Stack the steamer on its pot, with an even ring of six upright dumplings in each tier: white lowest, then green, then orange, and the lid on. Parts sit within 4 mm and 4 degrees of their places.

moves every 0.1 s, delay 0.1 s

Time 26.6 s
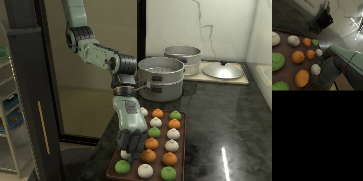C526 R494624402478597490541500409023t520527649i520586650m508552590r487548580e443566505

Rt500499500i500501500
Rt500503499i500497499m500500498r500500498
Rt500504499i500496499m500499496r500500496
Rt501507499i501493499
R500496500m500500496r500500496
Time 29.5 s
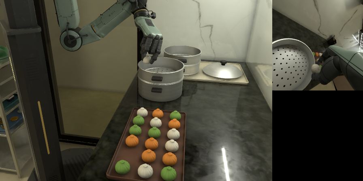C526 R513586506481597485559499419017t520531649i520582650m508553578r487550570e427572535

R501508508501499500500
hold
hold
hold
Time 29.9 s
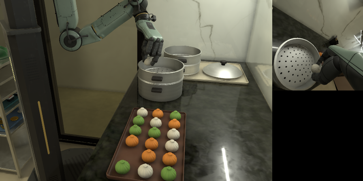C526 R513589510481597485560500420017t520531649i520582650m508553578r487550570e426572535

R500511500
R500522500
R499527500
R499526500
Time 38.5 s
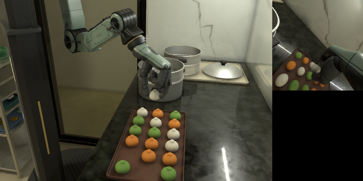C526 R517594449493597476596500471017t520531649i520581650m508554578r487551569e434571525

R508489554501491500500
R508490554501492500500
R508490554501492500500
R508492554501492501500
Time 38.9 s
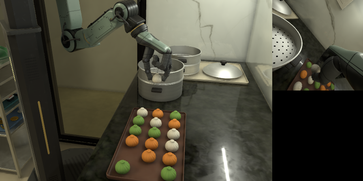C526 R520589473496597475599499483017t520531649i520581650m508554578r487551569e428572532

R508494554501493501500
R508499549501494500500
R507506540502495500500
R504507526
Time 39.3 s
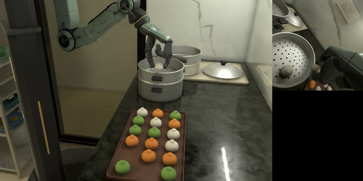C526 R523588495498597475600500492017t520531649i520581650m508554578r487551569e424572535

R501504511501499500500
hold
hold
R501511500
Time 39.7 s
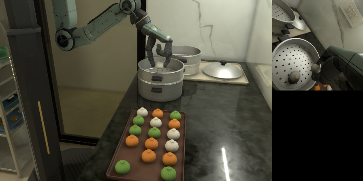C526 R524589500498597476600501494017t520531649i520581650m508554578r487551569e422572536

R501522500
R500526500
R500526500500499499500
R500521500
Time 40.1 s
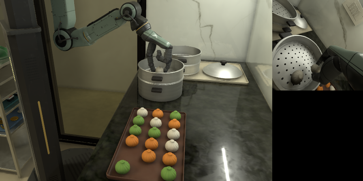C526 R524599500498597476600501494017t520531649i520581650m508554578r487551569e418572537

R499513500
R499506501
hold
R500500500
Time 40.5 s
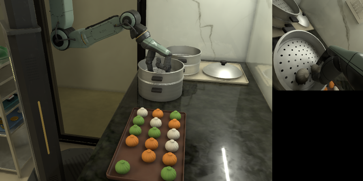C526 R524604500499597476600500495017t520531649i520581650m508554578r487551569e417572538

hold
Rt500504499i500496499
Rt500502500i500499500
Rt500499500i500501500
hold
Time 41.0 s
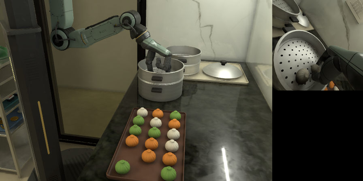C526 R524604500499597476600500495018t520531649i520582650m508554578r487551569e417572538

Rt500499500i500501500
Rt500499500i500501500
Rt500497500i500503500
Rt500492500i500507500m500499503r500499503
Rt500493500i499506500m500499507r500498506
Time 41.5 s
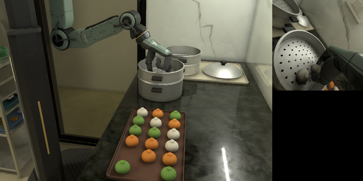C526 R524604500499597476600500495024t520527649i520586650m508553578r487551570e417572538

Rt500496500m500500507r500499506
Rm500500507r500499506
Rm499500505r500499505
R500498500
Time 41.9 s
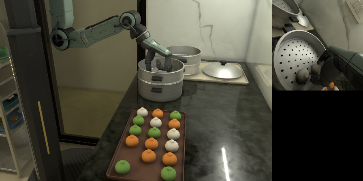C526 R524604500499597476600500495030t520523649i519590650m508553587r487549578e417572538

R500488500m500500502
R500476499
R501466494500499500500m500500501
R502463486500497500500
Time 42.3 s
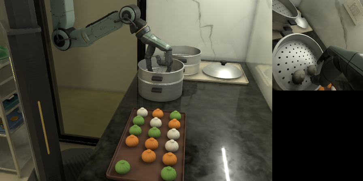C526 R524594499499597476600499496030t520523649i519590650m508552589r487548579e420572536

R503477472500493501500
R504494459500489501500
R504504452501486500500
R504509449500485500500
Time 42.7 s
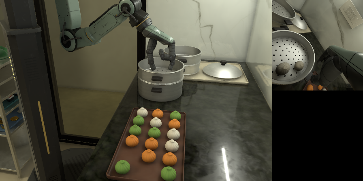C526 R526589483503597477599500512030t520523649i519590650m508552589r487548579e431572530

R504512449500483500500
R504514451500482500500
R504515451499482500500
R504516451499483500500
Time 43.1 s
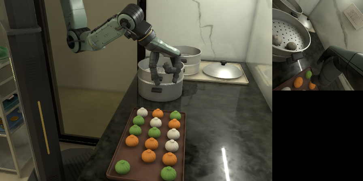C526 R528595460509597479592500538030t520523649i519590650m508552589r487548579e442569515

R503516454500484500500
R503517458500485500500
R503517461499486500500
R502517466499488500500
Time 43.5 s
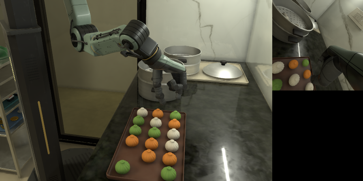C526 R530603441514597482580499559030t520523649i519590650m508552589r487548579e451561498

R502517469499490500500
R503518471499491500500
R502521475499492500500
R501520482500494500500
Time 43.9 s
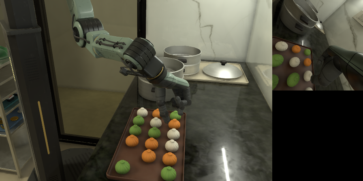C526 R531612428517597484571500571030t520523649i519590650m508552589r487548579e457552484

R500511492
hold
hold
R500499501499500500500
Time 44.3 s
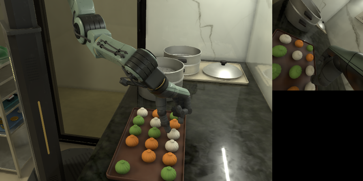C526 R531615426517597484569499572030t520523649i519590650m508552589r487548579e458550481

R500504500
R500515500
R500522500
R500520501
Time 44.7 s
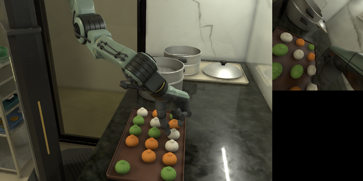C526 R531620426517597484569500572030t520523649i519590650m508552589r487548579e458549481

R500513501
R500506501
hold
hold
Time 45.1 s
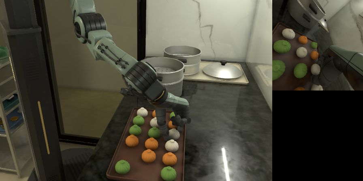C526 R531624426517597484569500572030t520523649i519590650m508552589r487548579e459549480

Rt500503500i500496500
Rt500506500i501492500
Rt500510500i501489500
Rt500511500i501488500
Rt500500499i500497499
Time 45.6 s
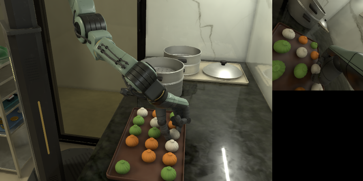C526 R531624426517597484569500572020t520529649i520583651m508552589r487548579e458549481

Rt500503499i500494498m500500499r500500499
R500498500t501505498i501493497m500500496r500500496
R500492499t501508499i501493499
R500484501m500500496r500500496
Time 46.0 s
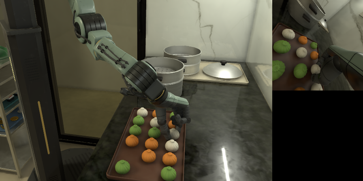C526 R531622426517597484569500572020t520528649i520581650m508552586r487549576e458549481

R500474506t500507499m500500496r500500497
R501469513500499500500m500500496r500500497
R502472526500498500500m500500496r500501497
R503475536500498500500
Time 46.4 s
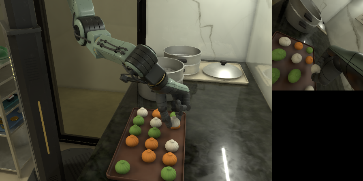C526 R532610432518597483568500573018t520529649i520580650m508553581r487549572e456554487

R504476542500498501500m500500497r500501497
R505476544501497501500
R504478545501496500500
R504479545501496500500t501507499i501493499m500501499r500501499
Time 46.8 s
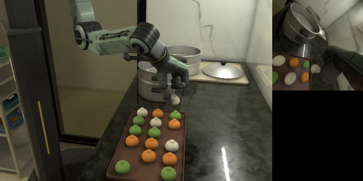C526 R533599451518597484565501576018t520530648i521580650m508553579r487550570e453561499

R504480546501496500500
R504481546501496500500
R504482547501496500500
R505482547501497500500
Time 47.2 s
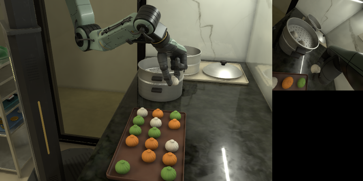C526 R535591472519597485561501580017t520530649i521580651m508553578r487551569e451565509

R505484548501497500500
R504487548501496500500
R504492548501496500500
R504498546501497500500
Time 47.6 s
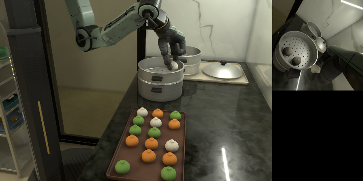C526 R537585493520597486557501582017t520530649i521579651m508553578r487551569e450567517

R503508535501498500500
R502515522
R501511510
hold
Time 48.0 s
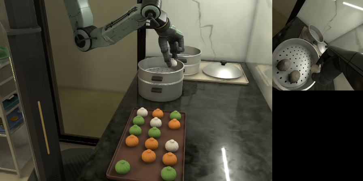C526 R538589504520597486555501583017t520531649i521579650m508553578r487551569e446569522

hold
R500511500
R501522500
R501527500500499500500
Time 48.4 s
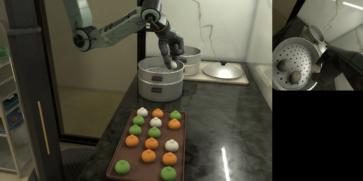C526 R538594504520597487555500583017t520531649i521579650m508553578r487551569e445569523

R500526500
R500520500
R500513501
R500507501
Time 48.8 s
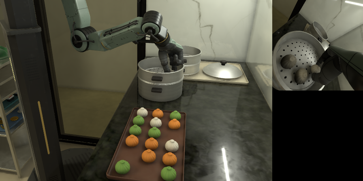C526 R538603504520597487554500584017t520531649i521579650m508553578r487551569e443570524

hold
hold
Rt501505499i500496499
Rt500502500i500498500
Rt500499500i500501500
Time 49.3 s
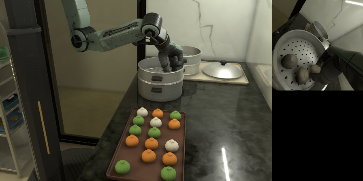C526 R538604504520597487555500584017t520530649i520580651m508553578r487551569e442570524

hold
Rt500499500i500501500
Rt500499500i500501500
Rt500497500i500503500
Rt500493500i499509499m500500502r500499503
Rt500492500m500499507r500499506
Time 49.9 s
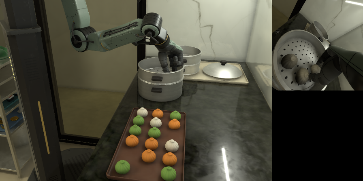C526 R538604504520597487554500584022t520527649i521583651m508554578r487551569e442570524

Rt500495500m500499509r500499507
Rt500499500i500501500m500499508r500499506
Rt500501500m500500505r500499505
R500498500
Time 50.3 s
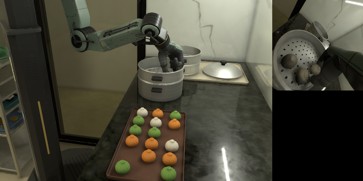C526 R538604504520597487554500584031t520521649i520590650m508552587r487549577e442570524

R500489500
R500477500
R500465499
R498460494501501501500
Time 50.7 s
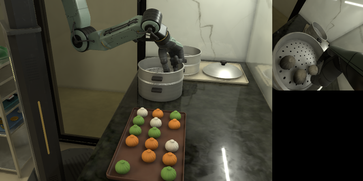C526 R538597504520597487554500584030t520522649i520590650m508552589r487549579e445569523

R493469479501502501500m500500501
R488483463502502502500
R486497455502503502500
R485508453502504502500
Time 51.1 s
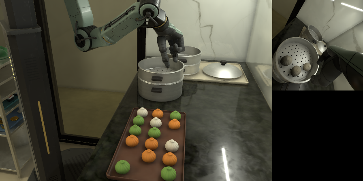C526 R534585493519598488557499582030t520522649i520590650m508552590r487549579e449567516

R484514454502504503500
R485517456502504503500
R486519457502504502500
R486521457501504502500
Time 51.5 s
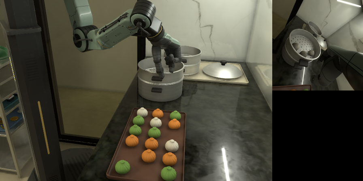C526 R527592473515599492562497579030t520522649i520590650m508552590r487549579e449565508

R486523457501504503500
R486525459501504503500
R487527461501504502500
R488528464501503502500
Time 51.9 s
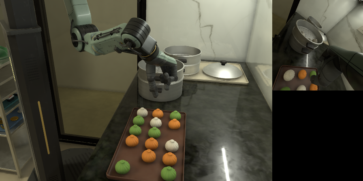C526 R521603454511599494566497575030t520522649i520590650m508552590r487549579e449562499

R490528473500503501500
R493525482500502501500
R497514492
R500504498
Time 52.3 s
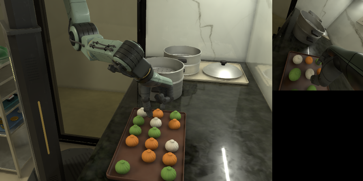C526 R517614444509600496569497573030t520522649i520590650m508552590r487549579e450559493

hold
hold
R499511500
R499522500
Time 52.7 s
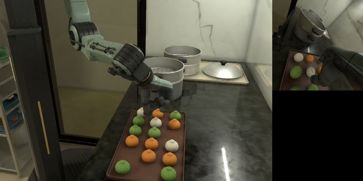C526 R518615443509599495569497573030t520522649i520590650m508552590r487549579e450559493

R500522501
R500516500
R500508500
hold
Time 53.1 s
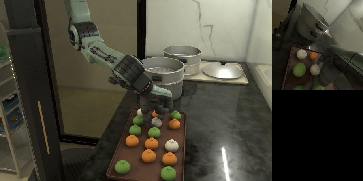C526 R517624444509600496569497573030t520522649i520590650m508552590r487549579e450559493

hold
Rt500502500i500499500
Rt500505500i500495500
Rt499509500i500492500
Rt499511500i500489500
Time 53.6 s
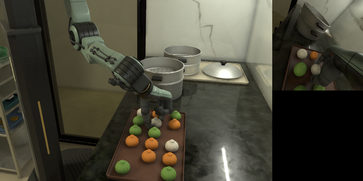C526 R517624444509600495569497573026t520525649i520587650m508552590r487549579e450559493

Rt500511500i501489500
Rt500501499i500497499m500500499
Rt501504498i501494498m500500496r500500497
Rr500500496
